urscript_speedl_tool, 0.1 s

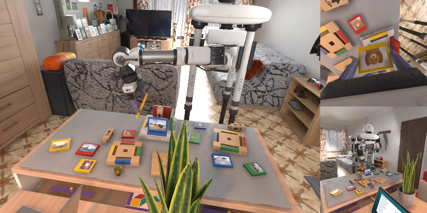R -75 382 770, 30 94 15, 19 -21 96, 91. Base. Camera 568, 1 46 89, 100 -3 0

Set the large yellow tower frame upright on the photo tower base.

speedl(in_tool([0.047, 0.148, 0.160, 0.41, -0.97, -0.37]), a=5)
rq_move(67)
set_base([0.000, 0.000, 0.00])
